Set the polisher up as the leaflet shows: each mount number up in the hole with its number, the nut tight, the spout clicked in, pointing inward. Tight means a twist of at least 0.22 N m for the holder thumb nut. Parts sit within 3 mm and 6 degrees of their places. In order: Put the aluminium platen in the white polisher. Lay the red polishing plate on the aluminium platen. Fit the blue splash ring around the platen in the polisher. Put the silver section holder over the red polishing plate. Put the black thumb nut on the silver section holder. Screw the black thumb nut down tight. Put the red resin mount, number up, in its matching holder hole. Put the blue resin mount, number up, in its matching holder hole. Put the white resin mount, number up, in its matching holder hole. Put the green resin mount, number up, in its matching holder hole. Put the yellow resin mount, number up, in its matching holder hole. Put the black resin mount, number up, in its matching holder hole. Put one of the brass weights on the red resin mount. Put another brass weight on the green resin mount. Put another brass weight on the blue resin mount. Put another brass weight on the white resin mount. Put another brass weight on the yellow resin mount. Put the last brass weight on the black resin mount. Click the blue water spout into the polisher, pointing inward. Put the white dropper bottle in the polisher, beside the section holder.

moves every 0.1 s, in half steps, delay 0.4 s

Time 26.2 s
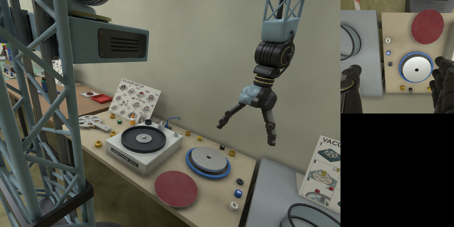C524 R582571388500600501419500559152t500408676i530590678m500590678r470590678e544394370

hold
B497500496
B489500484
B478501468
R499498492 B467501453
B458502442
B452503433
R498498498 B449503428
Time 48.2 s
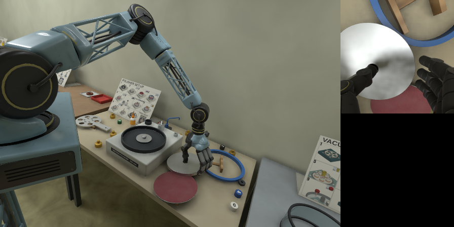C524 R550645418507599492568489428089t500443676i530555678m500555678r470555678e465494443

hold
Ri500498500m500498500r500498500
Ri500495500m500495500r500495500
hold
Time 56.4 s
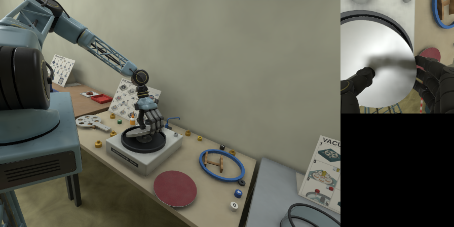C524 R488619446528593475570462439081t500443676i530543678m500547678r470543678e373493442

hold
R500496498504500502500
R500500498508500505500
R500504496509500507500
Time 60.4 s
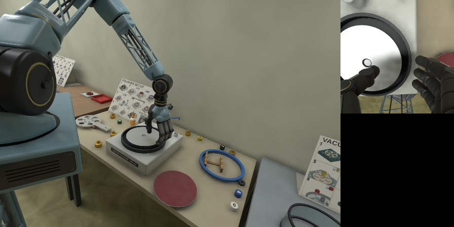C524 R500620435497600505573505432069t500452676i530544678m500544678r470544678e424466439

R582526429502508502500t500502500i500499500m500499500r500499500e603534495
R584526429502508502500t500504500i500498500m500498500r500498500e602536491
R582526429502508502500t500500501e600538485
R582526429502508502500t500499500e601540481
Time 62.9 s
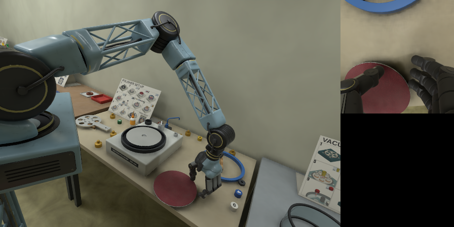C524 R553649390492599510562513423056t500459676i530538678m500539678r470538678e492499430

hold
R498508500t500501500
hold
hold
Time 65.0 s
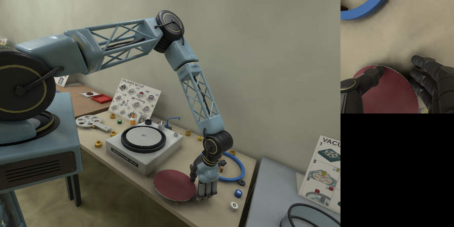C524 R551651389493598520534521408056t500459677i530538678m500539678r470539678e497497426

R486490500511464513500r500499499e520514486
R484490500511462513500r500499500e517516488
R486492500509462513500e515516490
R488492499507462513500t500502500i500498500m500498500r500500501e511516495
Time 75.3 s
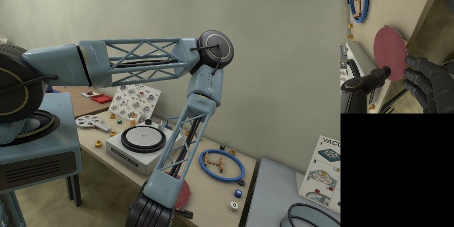C524 R512640357515570570486571431028t500474676i530524678m500525678r470524678e532511385

R501554508500504500500e508546499
R500546514500504500500e504538504
R504528521e497520508
R505514525e492500519
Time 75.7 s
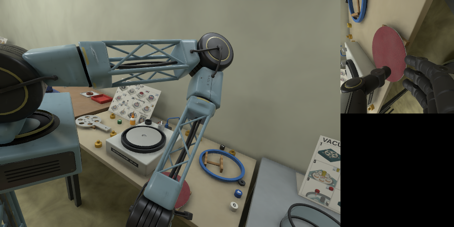C524 R512644357515570570485572432028t500474676i530524678m500525678r470524678e533515385

R505504529
R507500529
R505498525
R504500517
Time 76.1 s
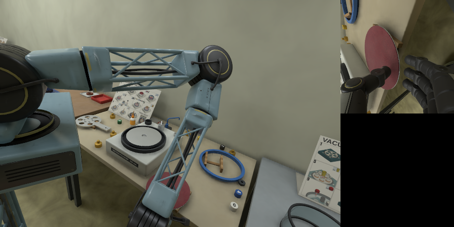C524 R512652360517570570484572432028t500474676i530524678m500525678r470524678e533520385

hold
hold
R500498498t500501500i500499500m500498500r500499500
Rt500504500i500495500m500495500r500496500
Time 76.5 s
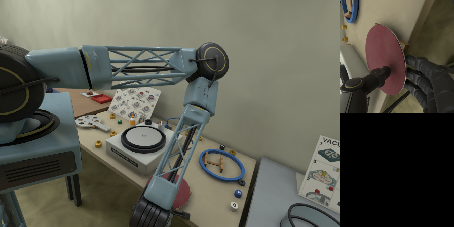C524 R514652366517570570484572432028t500474676i530524678m500525678r470524678e531518389

R500500500m500495500
Rt500504500i500495500m500495500r500496500
Rt500504500i500495500m500495500r500496500
Rt500504500i500495500m500495500r500496500
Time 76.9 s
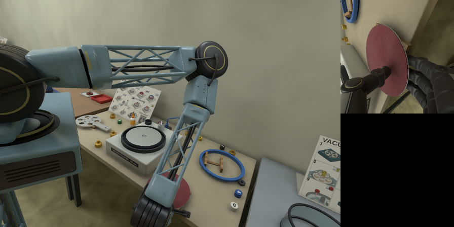C524 R514652366517570570484572432025t500475676i530523678m500523678r470523678e531517389

Rt500504500i500500499m500495500r500496500
Rt500504500i500501499m500495499r500496500
Rt500504500m500494499r500496500
Rt500504500m500500499r500495500
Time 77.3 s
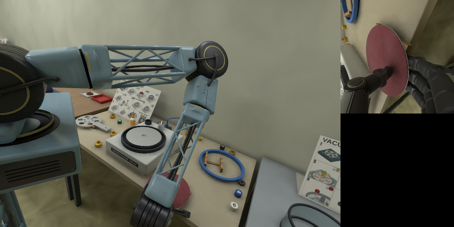C524 R514652366517570570484572432016t500479676i530519678m500518678r470519678e531518389

Rt500501500m500499500r500500499
Rt500508496i500496499m500495498r500497498
Rt500516492i500492497m500489496r500492496
Rt500521489i500488496m500487494r500488495
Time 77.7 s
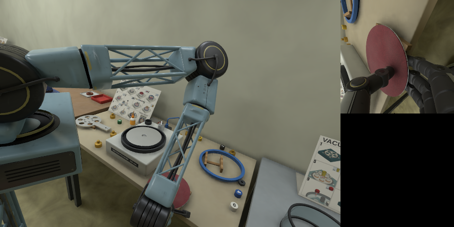C524 R514652366517570570484572432009t500482676i530519678m500514678r470515678e531518389

Rt500518492m500487495
Rt500515493m500486494r500488495
hold
Ri500492497
hold
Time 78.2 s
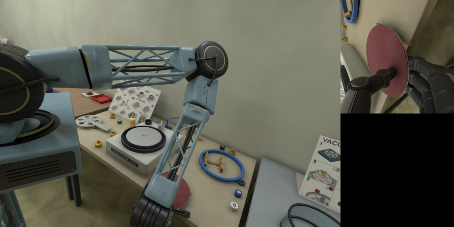C524 R514652366517570570484572432002t500488673i530516677m500514678r470514677e531518389

hold
R500486502500500500500
R501470506e491470507
R503450510502500500500e487452511
R502442518504500500500e482444514
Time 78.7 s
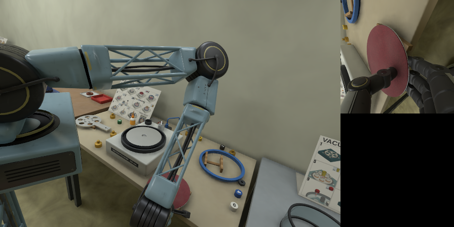C524 R514652366517569570484572433002t500488673i530515677m500514678r470514677e531518389

R506436523504500500500e479432512
R507436527506500499500e476434514
R507436531506500499500t500514494i500494498m500489496r500493498
R507438529
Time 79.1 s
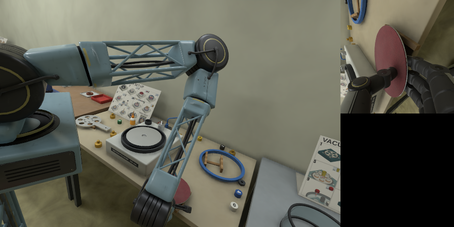C524 R514645368517568571484573434000t500489673i530514676m500512677r470511676e530513390

R510436521504496500500
R511438511504492498500t500516493e474436503
R512448503504492500500e480450500
R510460499502492500500e484462500
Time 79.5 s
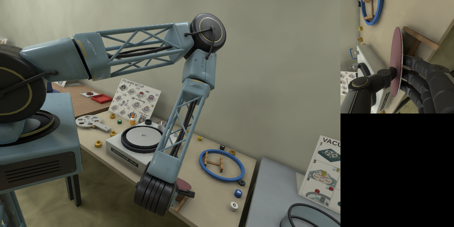C524 R515633373518566573485575436000t500489673i530513676m500510676r470509675e525500392

R506476499
Rt500517491i500494498m500488496r500494498
hold
hold
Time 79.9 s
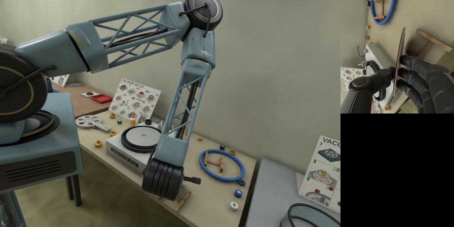C524 R517621375514565575487576437000t500488674i530513676m500510677r470509676e520486394

R500482498
R500466498
R500454500500496498500
R498456502500490500500e474460501
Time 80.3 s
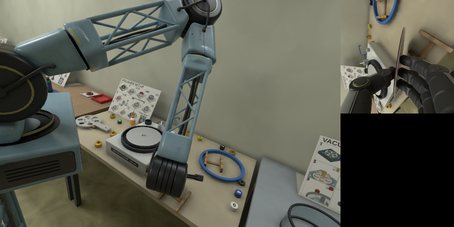C524 R518619375513565575488576436000t500488674i530512676m500510677r470509676e518483393

R499456506502482500500e473460507
R501452512502474500500
R499450526502466500500
R496450540500462500500
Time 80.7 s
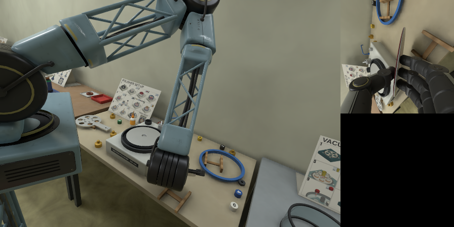C524 R518612375512565575491576436000t500488674i530512676m500510677r470509676e514475393

R492456551500460500500e444460532
R491462561500458500500e444468536
R488470569502458500500e445476538
R488474575502458500500e448480537
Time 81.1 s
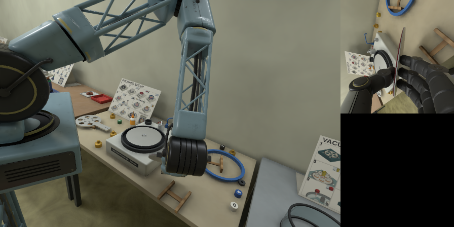C524 R517604378498564577502577436000t500488674i530512676m500510677r470509676e509468394

R485478581502460500500e447486539
R487482585502460500500
R484488587500460502500
R484486589502458502500e456498537
